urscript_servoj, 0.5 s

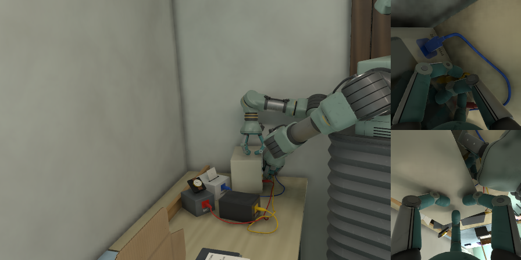R joints 66 1 -43 46 98 -125 -79, 610 -32 152, -10 21 -97, -90 39 18, 27, tips 0 -21 131, 19 11 133, -19 11 133. L joints 58 -8 -81 59 59 -92 133, 579 -97 29, 42 4 -91, -74 -57 -36, 19, tips 0 -25 97, 9 9 125, -9 10 124. Torso joints 431. Base. Camera -282 1076 625, 73 -65 -24, -68 -73 -8
servoj([1.1596, 0.0107, -0.7560, 0.8025, 1.7065, -2.1864, -1.3826]) # right
rq_move(206) # right
set_thumb([0.000, -0.021, 0.131]) # right
set_index([0.019, 0.011, 0.133]) # right
set_middle([-0.019, 0.011, 0.133]) # right
servoj([1.0101, -0.1386, -1.4211, 1.0278, 1.0336, -1.5978, 2.3190]) # left
rq_move(221) # left
set_thumb([0.000, -0.025, 0.097]) # left
set_index([0.009, 0.009, 0.125]) # left
set_middle([-0.009, 0.010, 0.124]) # left
set_torso([0.431])
set_base([0.000, 0.000, 0.0000])

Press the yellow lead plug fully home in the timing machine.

servoj([1.1416, 0.0112, -0.7546, 0.7718, 1.7035, -2.1788, -1.3949]) # right
rq_move(197) # right
set_thumb([0.000, -0.028, 0.140]) # right
set_index([0.020, 0.011, 0.132]) # right
servoj([1.0203, -0.1285, -1.4141, 0.9945, 1.0323, -1.5778, 2.2843]) # left
rq_move(247) # left
set_thumb([0.000, -0.026, 0.095]) # left
set_index([0.006, 0.002, 0.128]) # left
set_middle([-0.006, 0.003, 0.127]) # left
set_base([0.000, 0.000, 0.0002])
